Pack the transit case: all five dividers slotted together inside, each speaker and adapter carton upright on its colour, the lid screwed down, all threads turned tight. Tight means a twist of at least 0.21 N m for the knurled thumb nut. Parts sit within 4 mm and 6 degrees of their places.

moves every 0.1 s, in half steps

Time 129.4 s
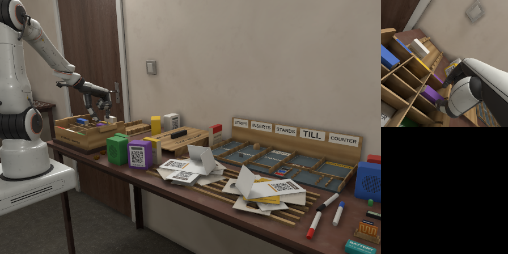C514 R383578617522597495560491579025t521533676i522600678m509560603r486558591l470555584e351468499

R524484468498472504500t500483500i499516500m500501502
R530494462498466506500t500483500i500517500m500502502r500499502l500500501
R528496460498466506500t500483500i500516500
R524498466498472504500t500489500
R520498472498476504500
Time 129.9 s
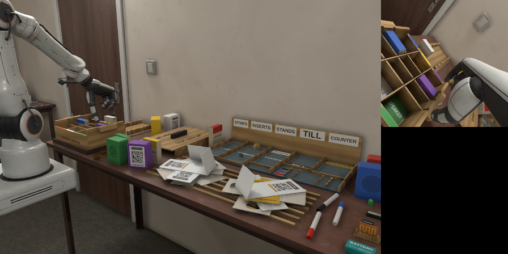C514 R389576608519598498535495593065t521507677i521626678m509562605r486557594l469555585e348469486

R520498476498478504500
R520498476498480504500
R518500478498480502500
R518500478498480502500
R518500476498480504500
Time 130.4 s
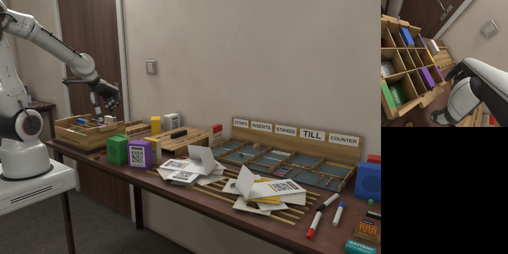C514 R394576602516599500516498599068t521506677i521627678m509562605r486557594l469555585e345469483

R518500476498478504500
R520500474498476504500
R522500472498474504500
R526498468496470504500
R530498464496466506500
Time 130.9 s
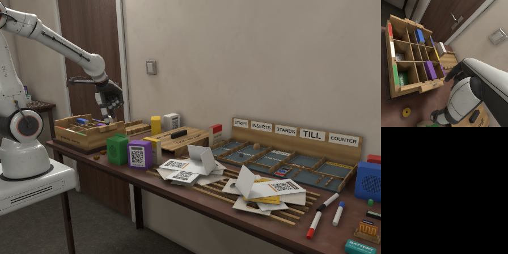C514 R400576595513599502493499600068t521506677i521627678m509562605r486557594l469555585e343469486

R532500462496462506500
R530502462496464506500
R530500462496464506500
R532500462496464506500
R530502462494464506500
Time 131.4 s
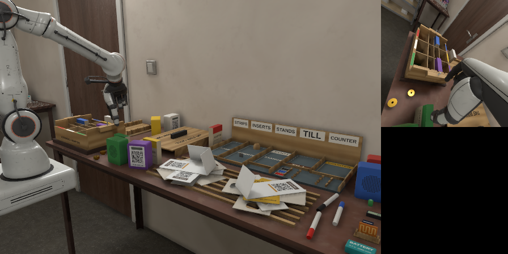C514 R408575585507600504459499591068t521506677i521627678m509562605r486557594l469555585e350468495

R530502460492464506500
R530502460492464504500
R530504462494464504500
R528512464494466506500
R524524470494472506500
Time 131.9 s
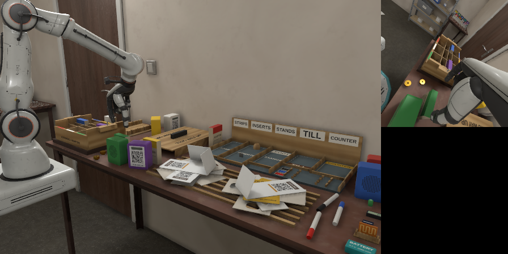C514 R415576576501600503431499573068t521506677i521627678m509562605r486557594l469555585e362469502

R516534480494482502500
R506536490
R498520496496498500500
R498506498
hold
